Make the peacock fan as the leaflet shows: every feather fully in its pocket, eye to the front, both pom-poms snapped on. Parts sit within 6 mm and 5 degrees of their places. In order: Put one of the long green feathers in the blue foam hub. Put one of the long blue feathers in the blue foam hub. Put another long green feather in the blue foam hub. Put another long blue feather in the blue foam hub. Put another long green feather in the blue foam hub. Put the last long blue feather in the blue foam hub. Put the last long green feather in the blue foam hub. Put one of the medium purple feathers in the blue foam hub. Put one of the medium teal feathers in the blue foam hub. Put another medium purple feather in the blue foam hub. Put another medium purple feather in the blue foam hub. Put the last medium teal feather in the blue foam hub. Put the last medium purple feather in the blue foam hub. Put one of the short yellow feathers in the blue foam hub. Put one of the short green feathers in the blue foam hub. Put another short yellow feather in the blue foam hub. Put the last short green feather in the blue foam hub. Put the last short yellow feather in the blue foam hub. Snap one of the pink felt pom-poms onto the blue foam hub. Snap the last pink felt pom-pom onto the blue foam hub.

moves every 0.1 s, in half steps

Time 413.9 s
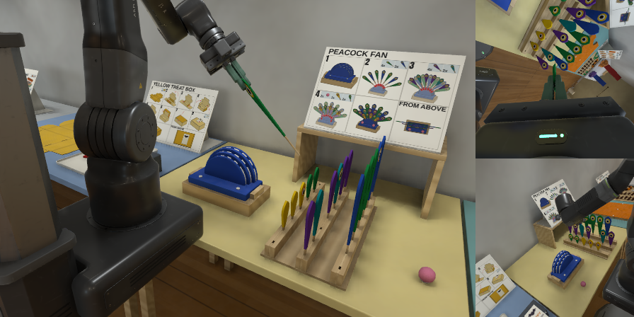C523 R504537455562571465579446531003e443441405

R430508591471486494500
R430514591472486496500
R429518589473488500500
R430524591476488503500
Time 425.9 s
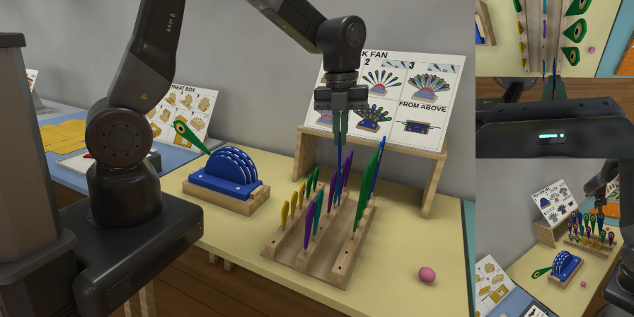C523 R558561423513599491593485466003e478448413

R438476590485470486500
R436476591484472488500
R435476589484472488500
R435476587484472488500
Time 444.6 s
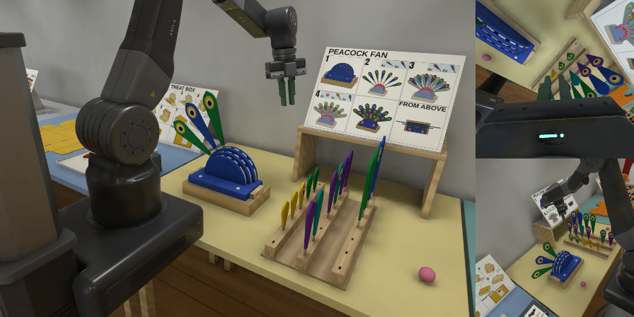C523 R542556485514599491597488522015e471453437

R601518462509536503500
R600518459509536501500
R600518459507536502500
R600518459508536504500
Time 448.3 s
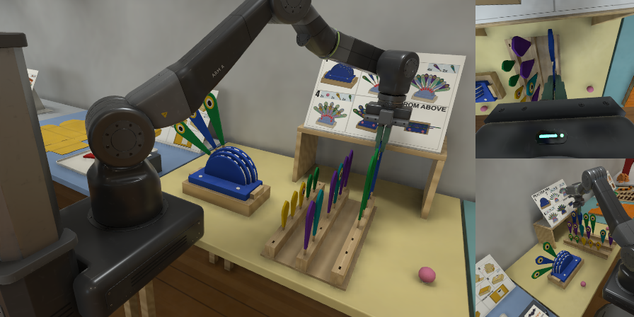C523 R603579459500600500585500448003e520486436

R496430499
R494420500500502500500
R489404504500508500500
R481394506500514500500
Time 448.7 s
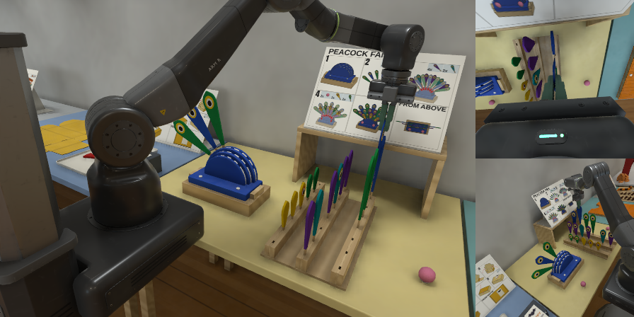C523 R602562459500600500584500446003e516480434

R468388510500524500500
R456392514500534500500
R441398518500540500500
R429408522500544500500
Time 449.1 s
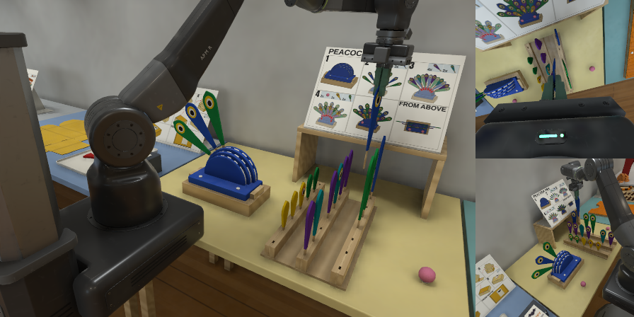C523 R593539462500600500569500427003e505469432

R415422524500548500500
R403440526501548502500
R392460531501546502500
R389476532500546500500
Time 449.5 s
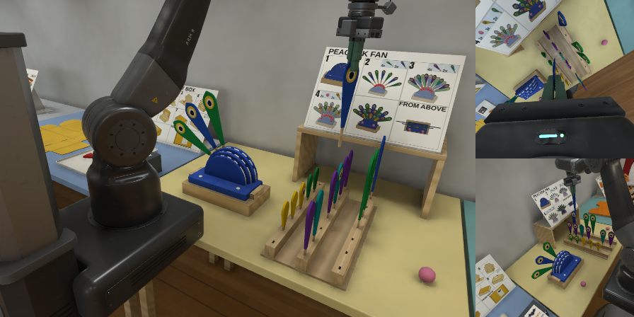C523 R573526468500600500539500408003e489457430

R387490535500544500500
R385500535501542502500
R386506537501540502500
R388510537500538500500
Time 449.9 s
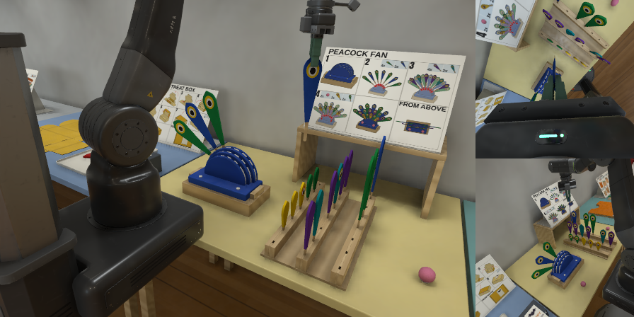C523 R549526476500600500508500400003e472449426

R388514539500536500500
R389514541501536502500
R392516542501536502500
R392516544500536500500
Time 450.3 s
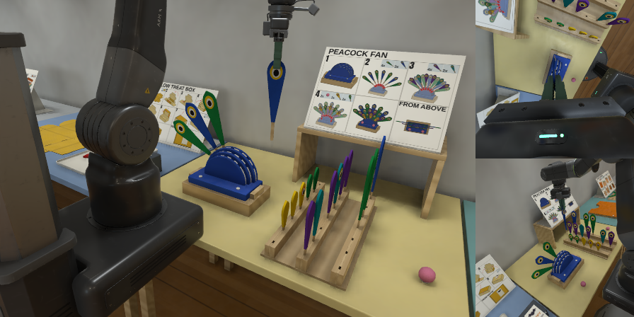C523 R525529484500600500480500402003e460446423

R394516543500538500500
R398518544503540501500
R412520540503534501500
R431520534501526502500
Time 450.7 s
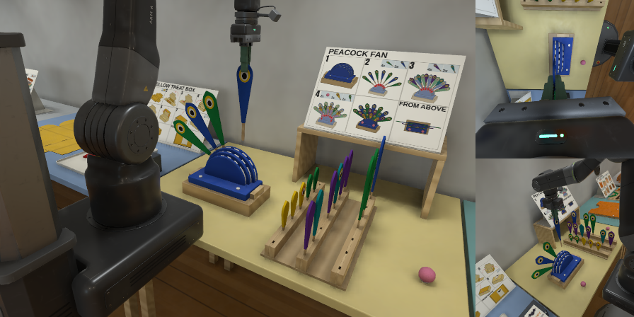C523 R503533494501600500454500411003e453444422

R456524520501516502500
R478524511
R492514502500502500500
hold
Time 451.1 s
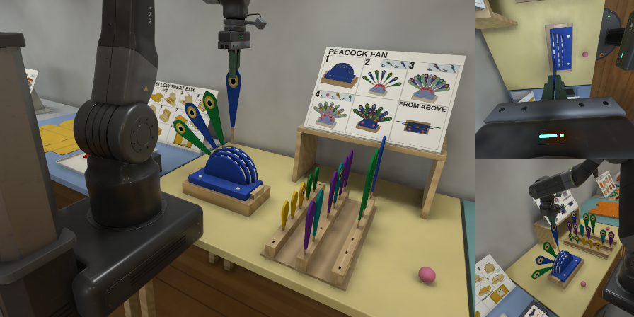C523 R497538497500600500448500415003e452445424

hold
R501500497502500499500
hold
R499498498
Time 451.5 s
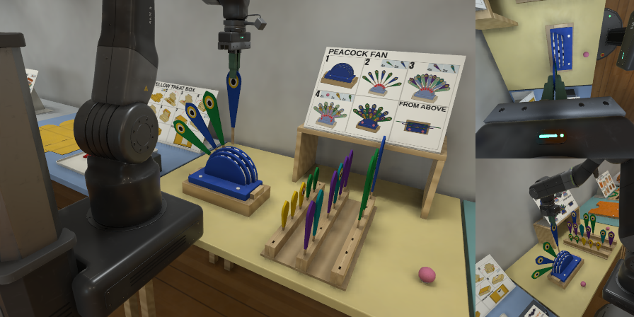C523 R497538497500600500448500415003e452445424

hold
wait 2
R501500497
hold
hold
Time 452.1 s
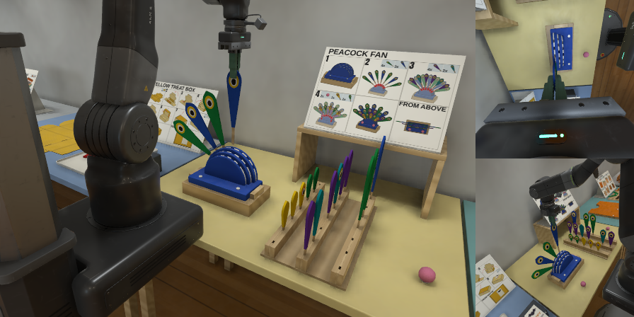C523 R497538497500600500448500415003e452445424

hold
R497506499
R496514499
R496518499
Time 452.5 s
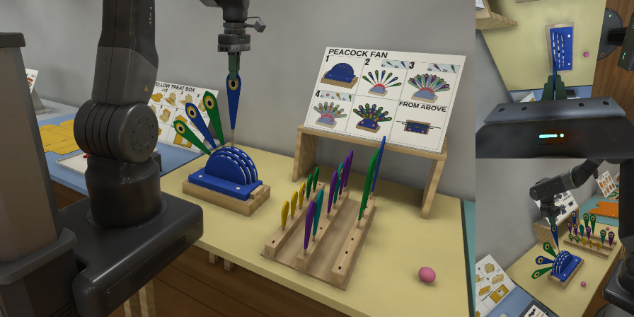C523 R497540497500600500448500415003e452445425

R497520499
R499528498
R499534498
R499538498
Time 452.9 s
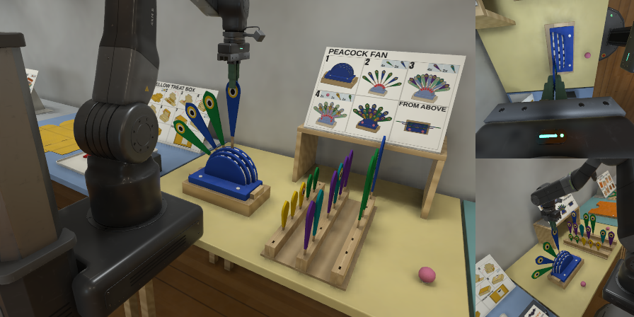C523 R497547497500600500448500415003e453446427

R499538498500498500500
R499534498
R499528498500500500500
R499514498
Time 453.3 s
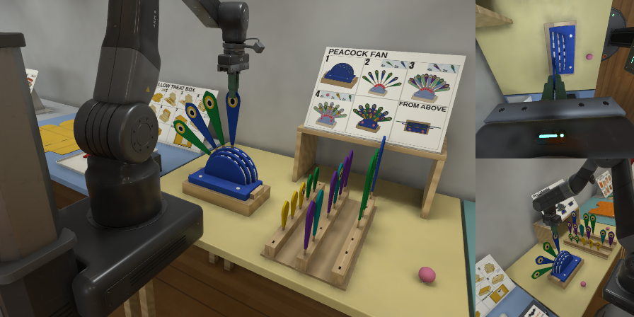C523 R497554497500600500448500415003e454447431

R499504498
hold
hold
R499500498500500500512
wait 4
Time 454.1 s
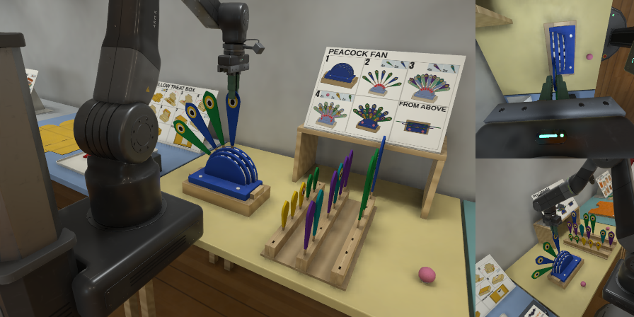C523 R497554497500600500448500415015e454447431

hold
R499486498
R499466498
R506456494500502500500
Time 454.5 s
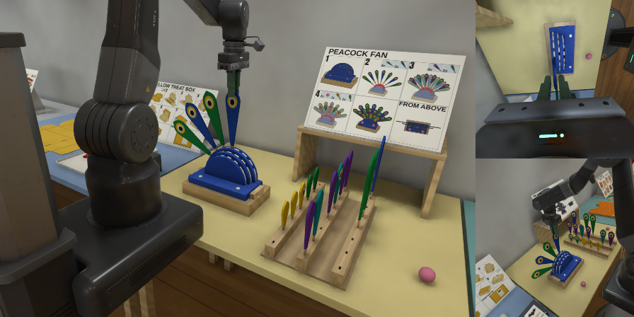C523 R497551497500600500448500415015e454446429

R516462485500508500500
R537478470500518500500
R563494453500532500500
R582510439500542500500
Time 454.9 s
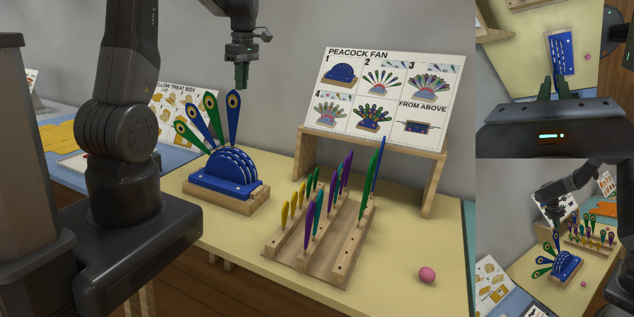C523 R505546491500600500437500423015e455445426

R590520432500546500500
R591526430499548498500
R593528429499548498500
R593528429499548498509
